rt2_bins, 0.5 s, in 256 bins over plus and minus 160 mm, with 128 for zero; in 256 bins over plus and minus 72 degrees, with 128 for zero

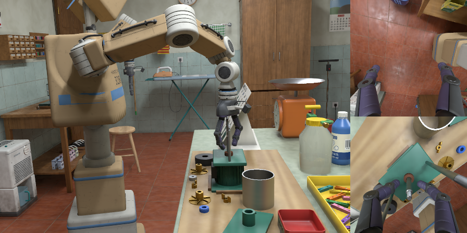R 447 -287 154, 0 0 -100, -86 -51 1, 38, tips 0 -28 146, 0 27 147. L 166 714 232, 0 0 -100, 0 -100 0, 126, tips 0 75 146, 0 -74 147. Base. Camera 117 -1365 470, 14 97 -19, 99 -15 -5

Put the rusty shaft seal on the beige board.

0 128 128 111 128 128 128 203 128 133 128 128 122 128 128 128 128 128 128 128 0 128 128 128 128 128 128 128 128 128
